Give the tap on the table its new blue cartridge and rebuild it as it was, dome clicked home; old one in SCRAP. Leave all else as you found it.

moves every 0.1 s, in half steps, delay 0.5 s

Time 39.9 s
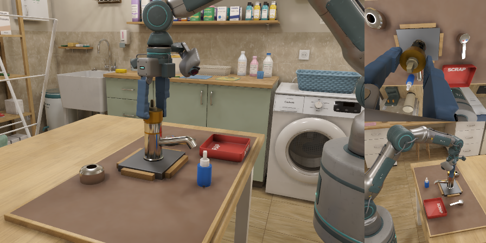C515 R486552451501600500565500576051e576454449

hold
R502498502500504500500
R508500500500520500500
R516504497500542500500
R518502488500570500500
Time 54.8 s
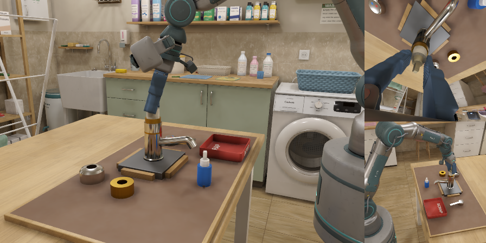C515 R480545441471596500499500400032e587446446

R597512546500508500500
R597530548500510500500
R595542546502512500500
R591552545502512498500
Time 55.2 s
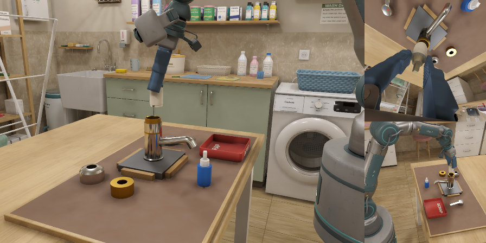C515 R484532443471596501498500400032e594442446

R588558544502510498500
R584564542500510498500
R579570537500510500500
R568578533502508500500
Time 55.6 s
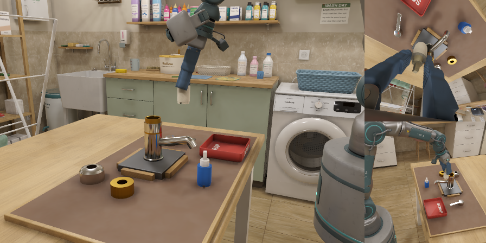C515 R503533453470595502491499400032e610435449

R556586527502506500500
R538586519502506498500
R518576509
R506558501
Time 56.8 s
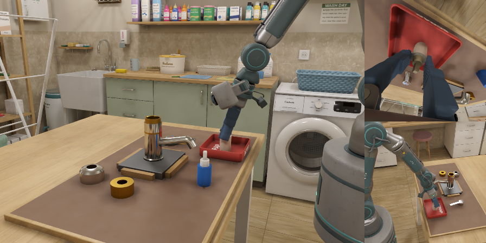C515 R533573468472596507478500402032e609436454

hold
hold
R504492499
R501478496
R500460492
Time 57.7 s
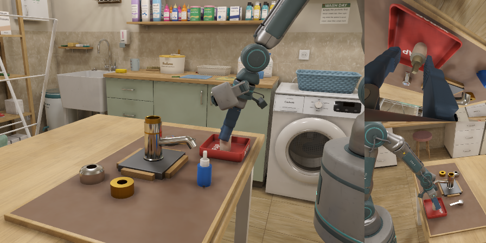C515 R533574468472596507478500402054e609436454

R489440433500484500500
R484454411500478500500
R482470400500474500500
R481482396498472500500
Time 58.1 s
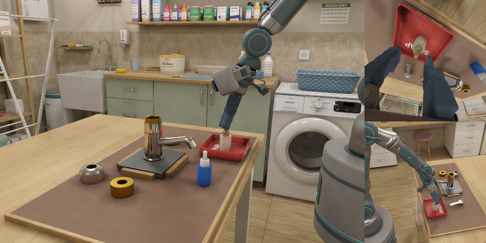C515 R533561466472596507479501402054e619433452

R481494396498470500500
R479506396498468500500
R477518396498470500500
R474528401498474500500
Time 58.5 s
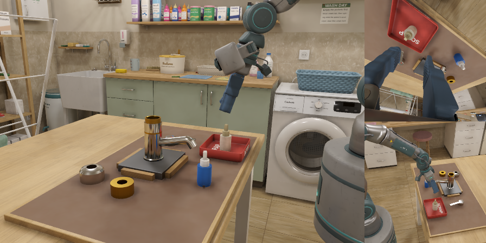C515 R530548453471596504489501401054e627431449

R476540419498480500500
R478548439498486500500
R485542464498492500500
R491530484498496500500
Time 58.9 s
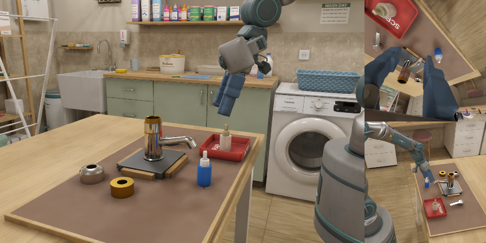C515 R526546431471596498511501401054e623432445

R497514496
hold
hold
hold
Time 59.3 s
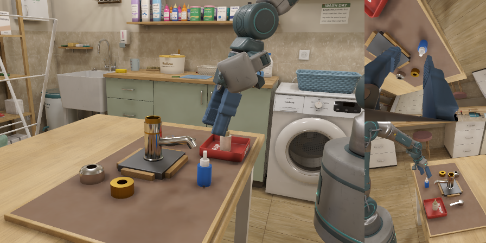C515 R520554414472596494526501403054e612435440

hold
hold
hold
R500520500
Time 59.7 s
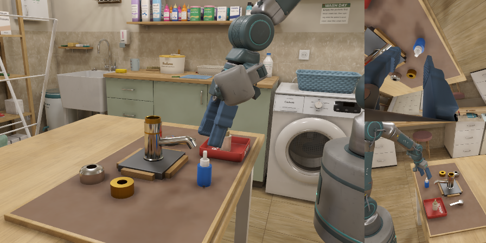C515 R519559411472596492528500404054e608436438

R494544499
R487560498
R485558499
R488544502
R491528504
R497512505
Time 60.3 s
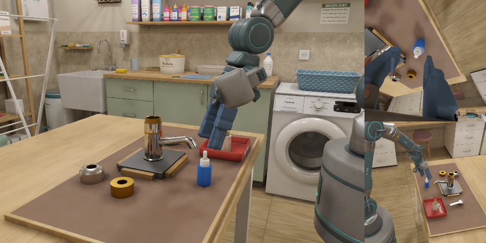C515 R518562411472596492528500404054e607437438

hold
hold
hold
R502498500500500500460
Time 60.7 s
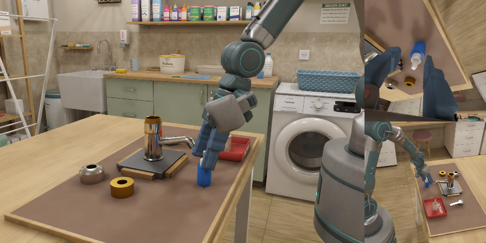C515 R515573411473596492528500404054e597441435

R502498500500500500460
R504498499500500500460
R504496499498500502460
R502496502498500502490
R502496502500500500490
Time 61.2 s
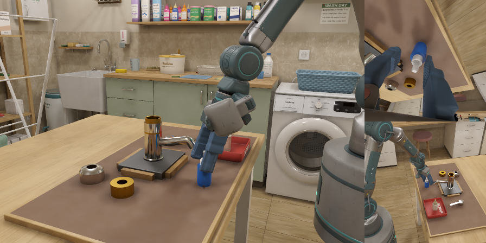C515 R515574412472596492528500404054e595442435

R502496502500500500490
R504482499500500500500
R502462502
R499432504500504500500
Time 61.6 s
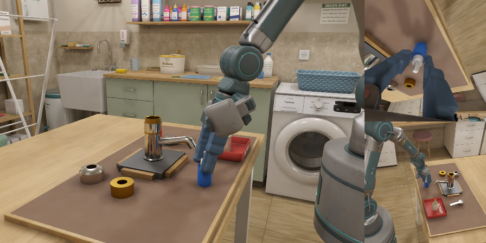C515 R515574411472596492528500404032e595442435

R493408507500506500500
R485394515500510500500
R474396524500512500500
R460402534500514500500
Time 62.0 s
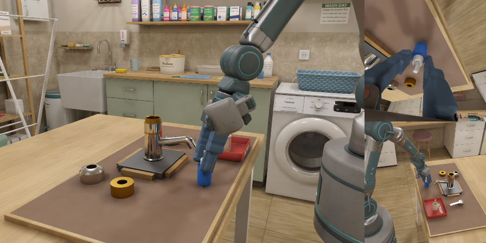C515 R515573412472596492528500404032e596442435

R450412545500518500500
R441424553500518500500
R432436560502518502500
R425452566502516502500
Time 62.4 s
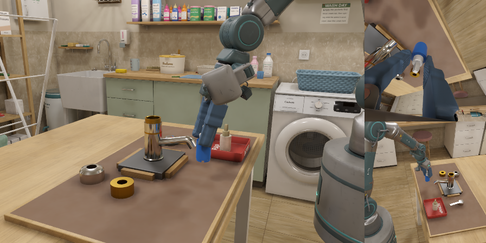C515 R513556413471596493523500403032e605437438

R424470568500514502500
R429494565500512502500
R440512555500508502500
R462524536502506502500
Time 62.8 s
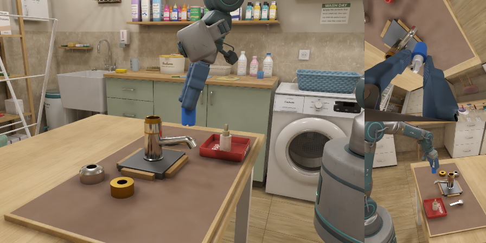C515 R502537422471596496511499401032e606437441

R483524518
R499514504
hold
hold
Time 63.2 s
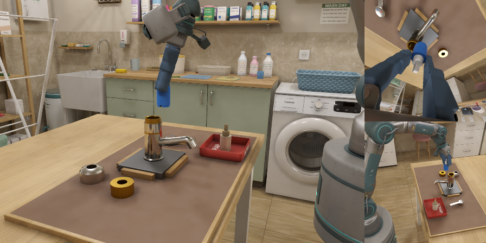C515 R485531436471596499501499400032e595441444

hold
R502508500
R502520500
R502522502
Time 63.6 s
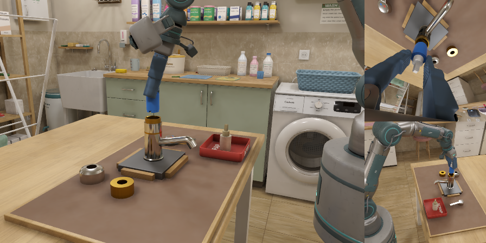C515 R480537441471596501498500400032e590444446

R502518502
R504520501
R504524499
R502528500
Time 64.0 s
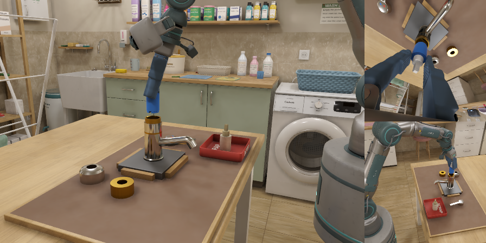C515 R480537441471596501498500400032e589444446

R502528502
R504522501
R504514501
hold
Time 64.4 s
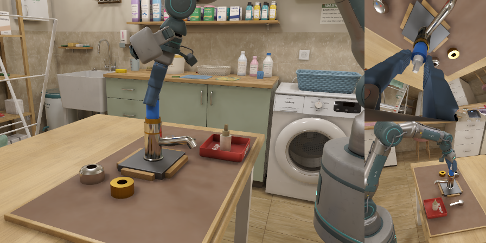C515 R480543441471596501498500400032e588445446

R502500500
hold
hold
R502500500498500500534
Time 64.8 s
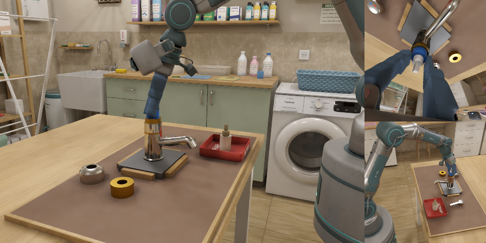C515 R480549441471596501498500400032e586447445

hold
hold
hold
hold
hold
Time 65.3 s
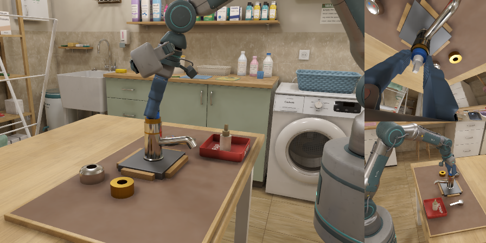C515 R480550441471596501498500400032e585447445

R504486499
R503472493
R502450491
R503430495
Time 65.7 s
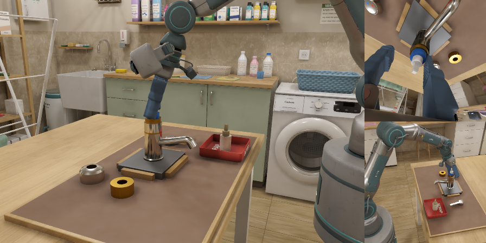C515 R480550441471596500498500400066e585447445

R503426495
R500440488500498498500
R493464465499496496500
R484488440501494494500
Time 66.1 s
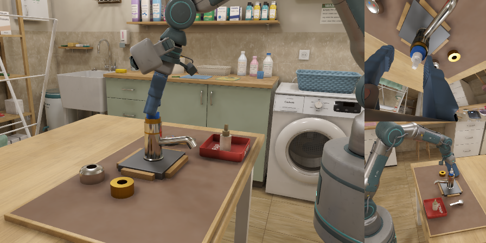C515 R480547440471596500498500400066e586446445

R480512420500492492500
R478530413500490488500
R481544414499486486500
R484554418501486485500
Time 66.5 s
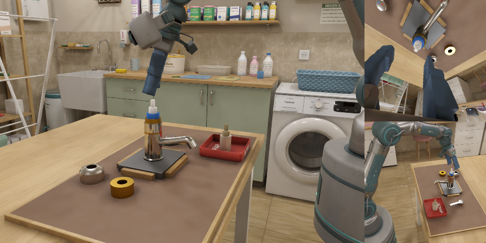C515 R479533438471596500499500400066e590444445

R487562425501486484500
R488570431501484484500
R490578439501484485500
R494584448502486487500
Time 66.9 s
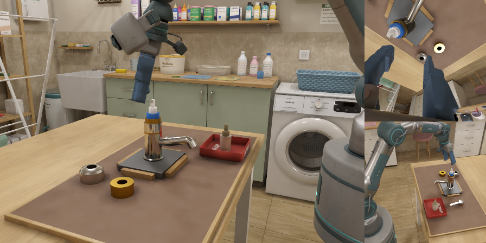C515 R474537421479598499505500400066e581450439

R496582462500490490500
R499578474500492492500
R501562485501494496500
R503544495
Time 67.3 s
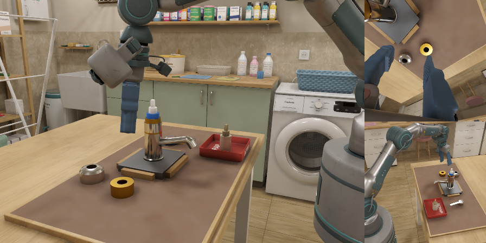C515 R471552405491600499516500401066e568463430

R504520499500500500500
R502506502
hold
hold
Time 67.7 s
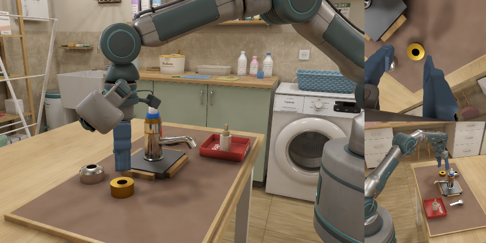C515 R470570397500600500524500403066e559477424

hold
hold
hold
hold
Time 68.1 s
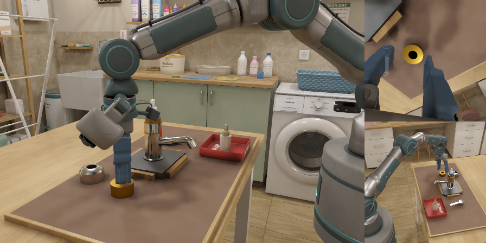C515 R470575397500600500524500403066e557480423

R502510500
R502526500
R500536502
R501534504
R501526506
R503516505
R503508505
hold
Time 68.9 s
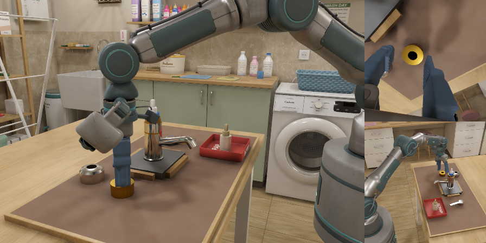C515 R469578397500600500524500403066e556482423

hold
hold
R502496500500500500460
R502496500500500500460
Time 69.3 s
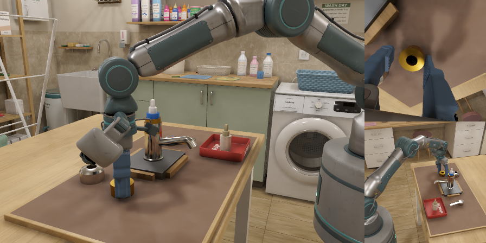C515 R469584398500600500524500403066e555484423

R504496499498500500460
R504496501498500500460
R504496501500500500490
R502498502500500500490
R502488500500498500490
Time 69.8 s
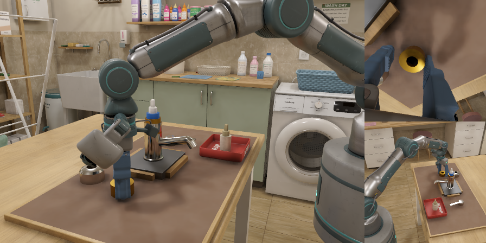C515 R469584398500600500524500403059e555485423

R502474502
R507448507500488500500
R515420515500468502500
R524402528500444502500
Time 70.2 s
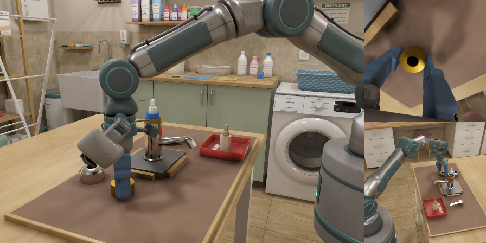C515 R469584398500600500524500403052e555484423

R531400545500424500500
R534408557502412500500
R533418565502404500500
R532426569502400500500
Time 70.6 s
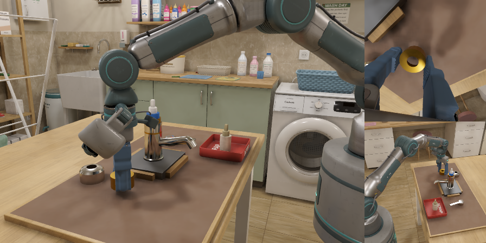C515 R469578399500600499531499405052e556482424

R529430576502400500500
R526434578502400500500
R523436583502400500500
R521438586502402500500
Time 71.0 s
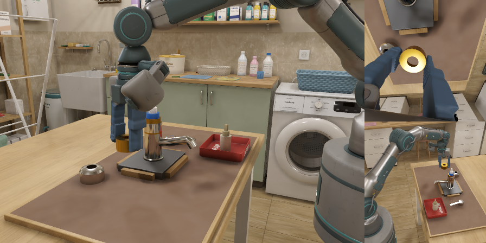C515 R475558409499600499578500438052e564468430

R520438590502408500500
R520448588502422502500
R520464580502440502500
R516486560502460500500
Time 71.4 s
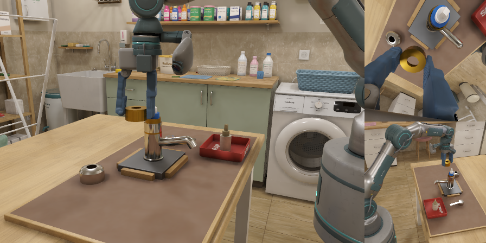C515 R481544425500600499600500507052e572458438

R509504535500478500500
R505512515500490500500
R505506505
hold
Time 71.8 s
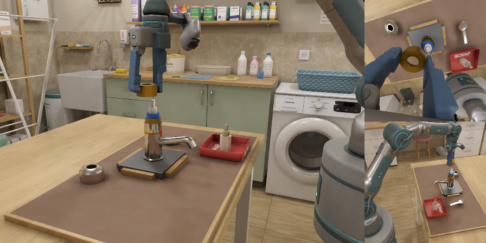C515 R484533444500600500576500565052e578452446

hold
hold
R502514500
R504532499
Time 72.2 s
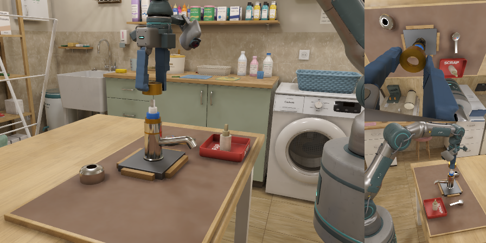C515 R486534450501600500566500575052e580451449

R504544499
R504546499
R502542500
R502534500
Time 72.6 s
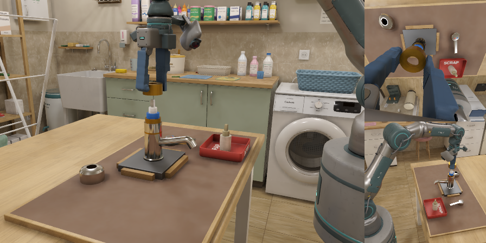C515 R486534451500600500566500575052e580451449

R504524501
R504518501
R504514501
R502512500
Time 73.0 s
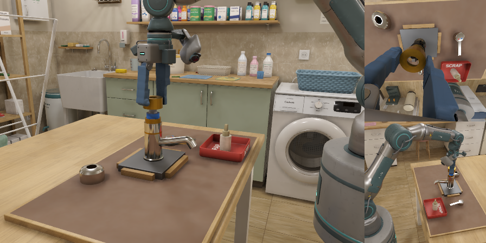C515 R486545450501600500566499575052e578452449

hold
hold
R505500497500520502500
R509500492500544502500
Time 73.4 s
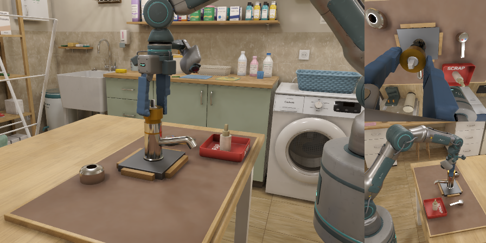C515 R486551450501600500566500575052e576454449

R511500485500570500500
R513500481498590500500
R510500478498600500500
R506500476498604500500
